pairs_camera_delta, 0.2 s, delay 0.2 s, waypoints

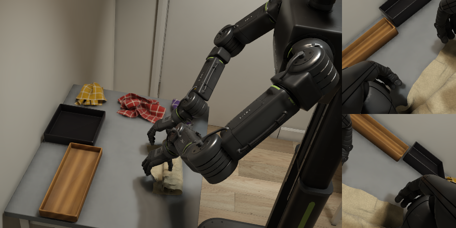R -39 106 1545, -13 84 53, -98 -17 3, 42, tips 13 12 104, 18 67 105, 3 67 105, -11 67 102, -23 69 92. L -38 184 1444, 9 71 70, 99 3 -15, 58, tips 13 -5 105, 18 -73 105, 3 -77 105, -11 -73 102, -23 -75 92. Base. Camera 1111, 11 -77 -63

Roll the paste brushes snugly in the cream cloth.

R: position x=+32 y=+5 z=+2 rotation rx=+1.1 ry=-6.1 rz=+7.5 grip=+6 thumb thumb_x=+0 thumb_y=-3 thumb_z=+0 index index_x=+0 index_y=+3 index_z=+0 middle middle_x=+0 middle_y=+3 middle_z=+0 ring ring_x=+0 ring_y=+3 ring_z=+0 little little_x=+0 little_y=+2 little_z=+0 | L: position x=-14 y=-9 z=+2 rotation rx=-1.4 ry=+5.7 rz=-7.2 grip=-13 thumb thumb_x=+0 thumb_y=-6 thumb_z=+0 index index_x=+0 index_y=+7 index_z=+0 middle middle_x=+0 middle_y=+8 middle_z=+0 ring ring_x=+0 ring_y=+6 ring_z=+0 little little_x=+0 little_y=+7 little_z=+1 | base forward=+0 left=+0 turn_left=+0.0
